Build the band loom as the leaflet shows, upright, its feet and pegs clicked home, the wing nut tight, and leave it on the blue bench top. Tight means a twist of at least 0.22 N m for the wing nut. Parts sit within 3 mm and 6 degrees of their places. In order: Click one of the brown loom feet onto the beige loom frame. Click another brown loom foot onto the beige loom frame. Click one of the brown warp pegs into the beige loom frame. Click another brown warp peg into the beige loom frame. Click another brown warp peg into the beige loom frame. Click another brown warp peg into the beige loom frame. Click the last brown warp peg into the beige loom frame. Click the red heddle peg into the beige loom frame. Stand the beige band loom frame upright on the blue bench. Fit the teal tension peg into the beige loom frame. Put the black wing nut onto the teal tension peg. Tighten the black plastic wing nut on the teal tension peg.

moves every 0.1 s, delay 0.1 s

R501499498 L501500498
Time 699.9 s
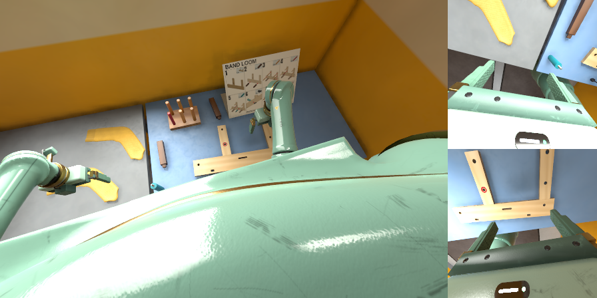C568 R543661342500600500595500530110e547609263 L383654278501600500596499529110e385584201

R501501498 L499495497
L500486497
L500473497
L500461496
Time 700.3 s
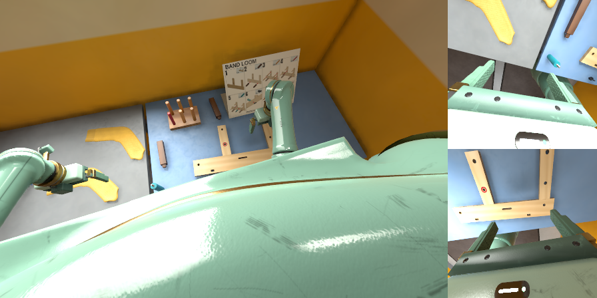C568 R544661342500600500595500530110e547609263 L383647278501600500596499529110e382580201

L499457496
L499462496
L499472496e495497517
L499482496
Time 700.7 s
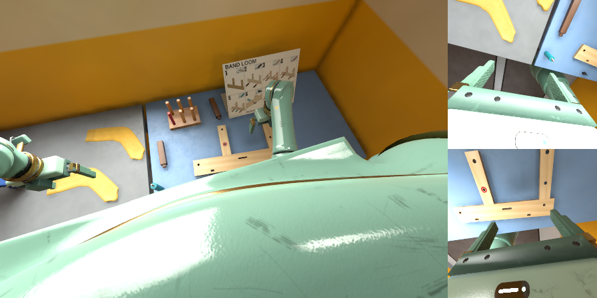C568 R543661342500600500595500530110e547609263 L382631278501600500596499529110e376571200

L499492495
L499498496
hold
hold
hold
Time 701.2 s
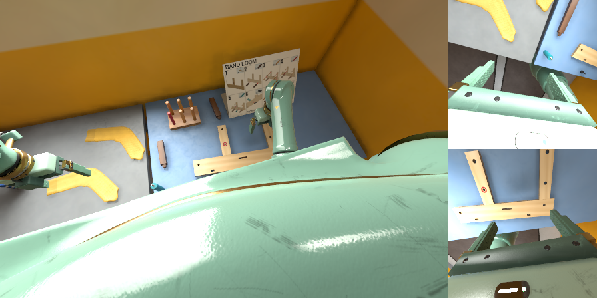C568 R544661342500600500595500530110e547609263 L382629278501600500596499529110e375569200

hold
L499501495
L499502494
L500502494
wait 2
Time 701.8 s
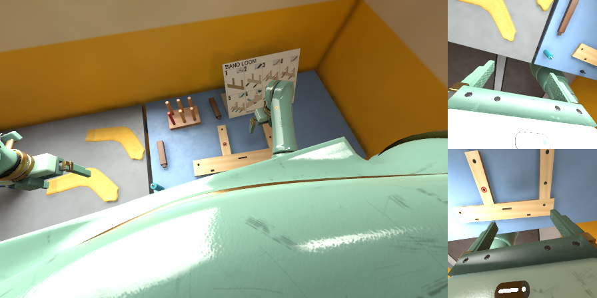C568 R544661342500600500595500530110e547609263 L383629278501600500596499529110e375569200

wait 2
R503500499501499498500
R507499502503498496500e501496517
R511498506506496493500e506497517
R514496509508494490500e509498516
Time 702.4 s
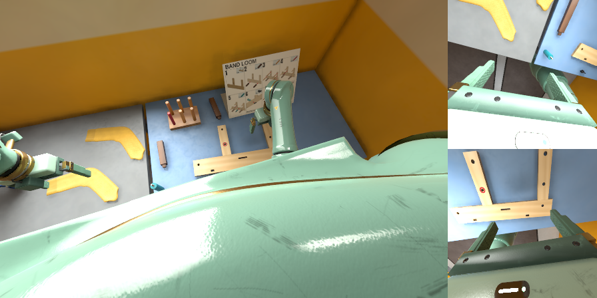C568 R545661342503600502595497532110e548609263 L383629278501600500596499529110e375569200

R516494512510492487500e511498516
R517491515512489485500e514498515
R515488518514486483500e517498514
R510484521516481481500e519498515
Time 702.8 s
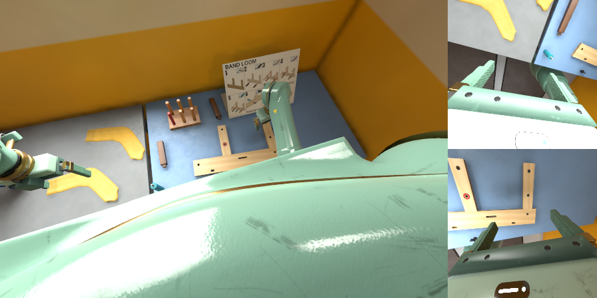C568 R552657349522595520586471542110e557610261 L383629278501600500596499529110e375569200

R503478525518475479500e521497516
R494471529519468475500e521496518
R482464531520460471500e520495520
R468460528520454467500e521493522
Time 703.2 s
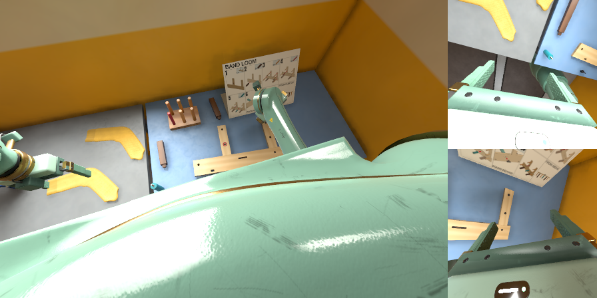C568 R551647361536575555549434557110e569610262 L383629278501600500596499529110e375569200

R453458520520451464500e521491524
R442460512521448460500e522489529
R435465503521446454500e522485535
R434473494522446449500e522481540
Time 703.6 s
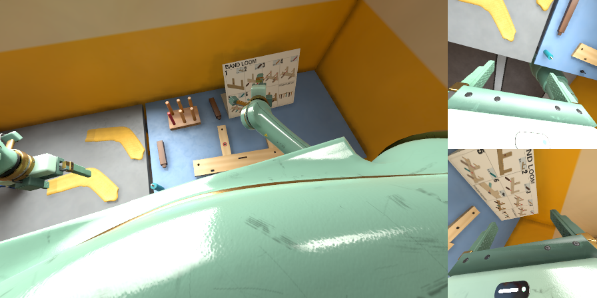C568 R530629370512538592465415540110e582605268 L383629278501600500596499529110e375569200

R439483485524447445500e522476544 L499501496
R449496477526449442500e522471546
R463506475528451440500e521466548
R476514477531453440500e517462548
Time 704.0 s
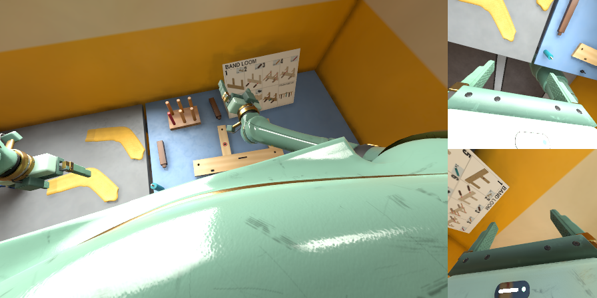C568 R508624364467516593411462475110e592598278 L382629278501600500596499529110e375569200

R480520475533452444500e509462547
R475524466531449452500e498466543
R470526454526448460500e488473539
R473527447521449465500e481478536
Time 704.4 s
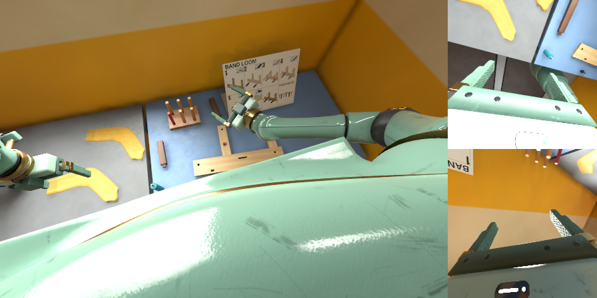C568 R497632353426524562454549426110e600582294 L382629278501600500596499529110e375569200

R486529448518451468500e479480533
R503532454517454469500e479481529
R521535465516458467500e482485522
R533532474515461467500e484486518
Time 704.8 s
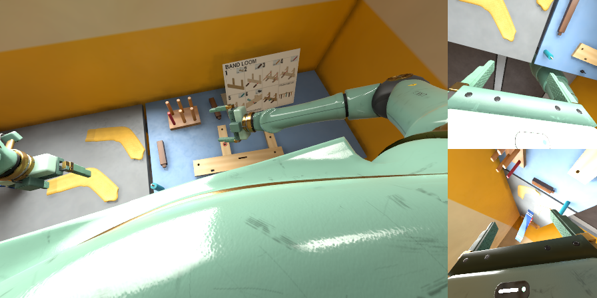C568 R494648333419558511544571445110e595570308 L382629278501600500596499529110e375569200

R545530486515465467500e483485518
R552524495514468469500e482482519
R555518504512472471500e482483518
R554512511510475473500e482484516
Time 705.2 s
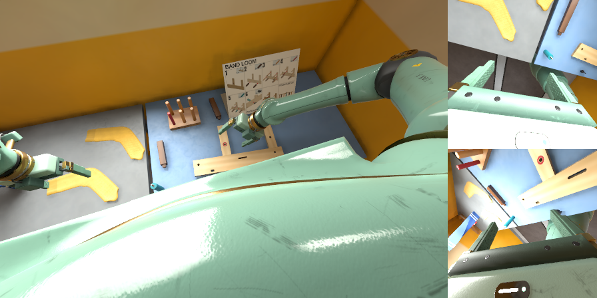C568 R512660329448585495585550485110e594564312 L382629278501600500596499529110e375569200

R551507514509479475500e482486515
R546502516508482478500e482488513
R540499515507486481500e483491511
R532497513505489485500e483494510
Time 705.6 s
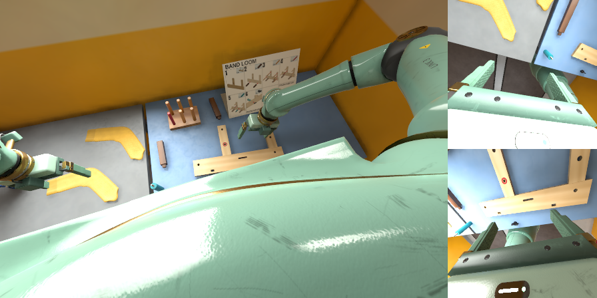C568 R536663336487599496597514521110e592555317 L382629278501600500596499529110e375569200

R523497510503492489500
R513497506502495493500
R506498502
hold
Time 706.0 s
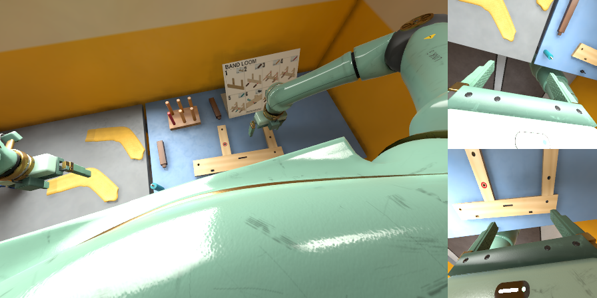C568 R544662341500600499595500530110e591553318 L382629278501600500596499529110e375569200

hold
hold
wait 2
R501500496
R501500495
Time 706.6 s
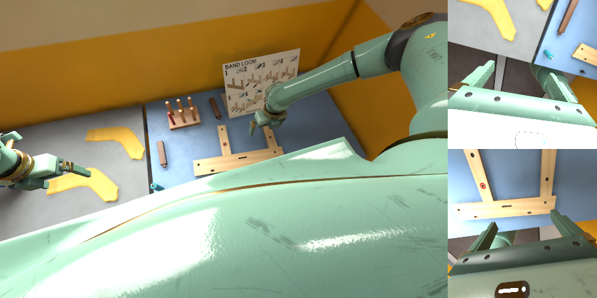C568 R544661341501600500595500530110e591552318 L382629278501600500596499529110e375569200

hold
hold
hold
B500498493
B501492478
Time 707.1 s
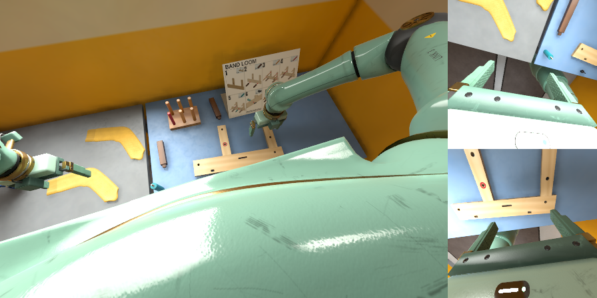C568 R544661341501600500595500530110e592552317 L382629278501600500596499529110e375569201

B502486460
B502482447
B502480442
R503501497 B502481447
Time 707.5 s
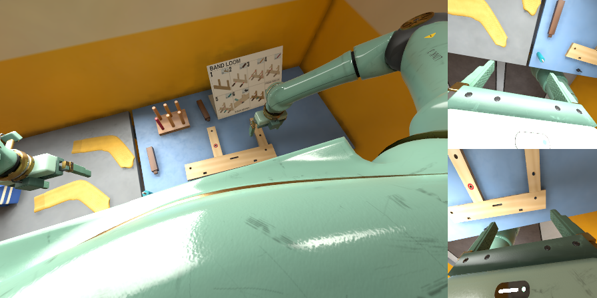C568 R544661341501600500595499530110e592552318 L383629278501600500596499529110e376569200

B501486459
B501492477
B501495486
B503492478
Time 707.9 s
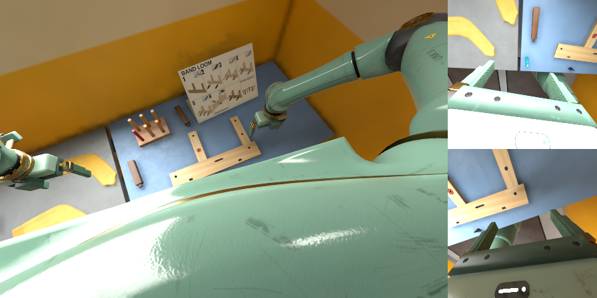C568 R544662341500600500595500530110e590552318 L382629277501600499596499529110e374569200

B505487461
B506482448
B506480443
B505482446
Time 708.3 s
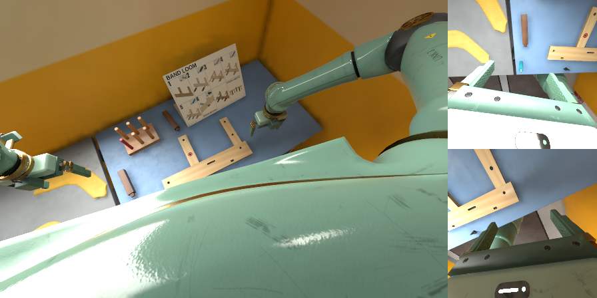C568 R544661341501600500595499530110e594553317 L382629278501600500596499529110e376569204

B501486456
B499492475
R508504504 L508499504 B501495485
R508505507500500501500 L510498508 B505493478
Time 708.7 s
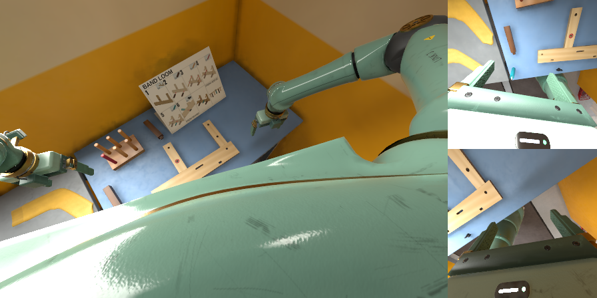C567 R549661346501600500595499530110e599554324 L386630282502600500595498530110e382572211

R505505506 B509488462
B511485450
B512484445
L503499498 B511485448
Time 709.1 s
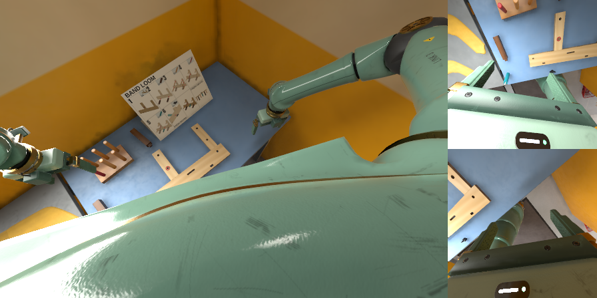C568 R549662346501600500595499530110e600554321 L387630282501600500595499530110e382573212

R501501498 B508488460
B504493478
B503496486
B506495478
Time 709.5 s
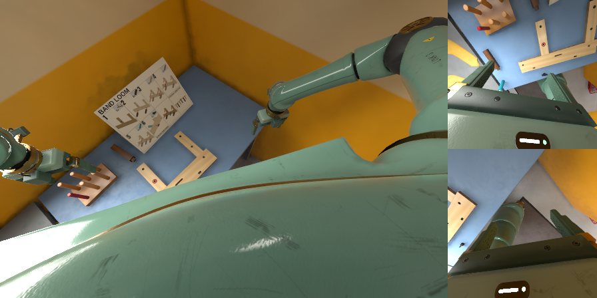C568 R548662345500600500595500530110e596554322 L387630282501600500595499530110e380573208

B510491461
B513487448
B514485443
R504502501 B513486448
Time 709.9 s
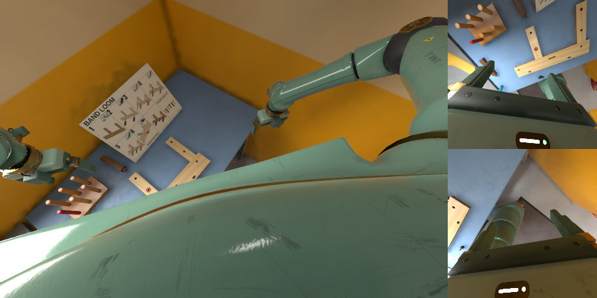C568 R549662346501600500595499530110e600554322 L387630283501600500595499530110e382573213

B510490460
B506495478
hold
hold
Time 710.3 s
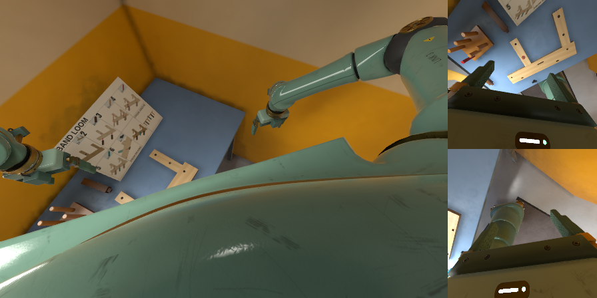C568 R548662346501600500595499531110e597554322 L387630282501600500595499530110e381573209

hold
hold
hold
hold
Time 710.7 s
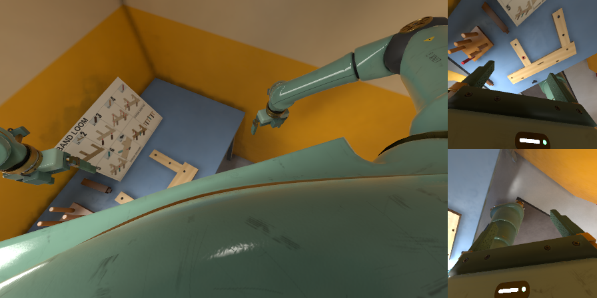C568 R549662346501600500595499530110e597554322 L387630283501600500595499530110e381573209

hold
L502500498
R502504499e488506505 L503503499e497499502
R502509499e491513503 L503507500e494499503
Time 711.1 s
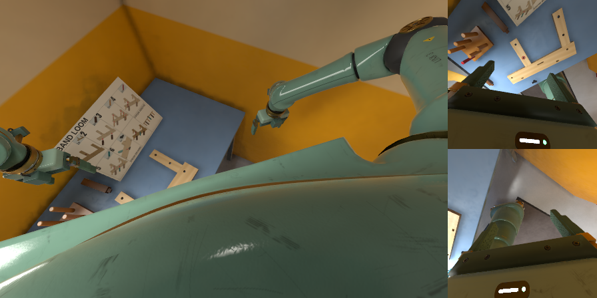C568 R549662346501600500595499531110e597555322 L387630282501600500595499530110e381572209

R502514499e492520502 L502512500e494503504
R501518500e491524502 L502516499e495508503
R501522500e490527503 L502521499e496512503
R502527500e489530503 L503525499e497516504
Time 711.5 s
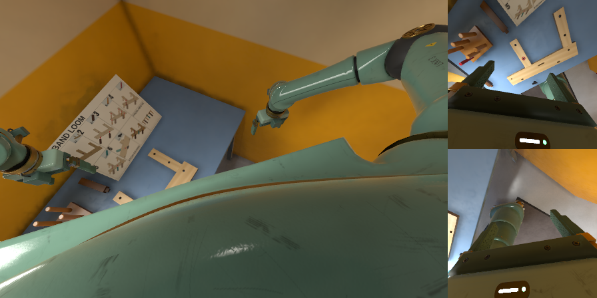C568 R549662346501600500595499530110e599559320 L387630282501600500595499530110e378568210

R502527500e489531503 L502526500e498518503
R502525499e490528503 L502523500e498518503
R501522500e490525504 L502521499e498518503
R501522500e489525505 L503521499e498519502
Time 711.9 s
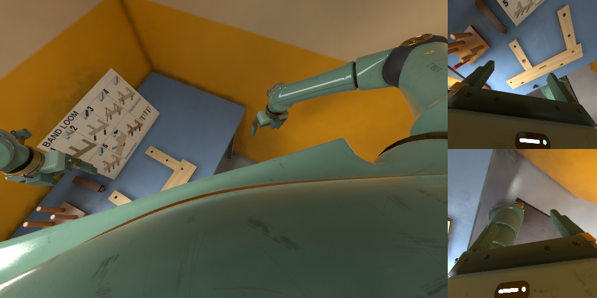C568 R549663345501600500595499530110e600561319 L387631282501600500595499530110e377566210

R501523499e490526505 L503521499e499520503
R502523499e490526505 L502521500e499520503
R502524499e490526505 L502522500e499520503
R501523500e490526505 L503522499e499520503
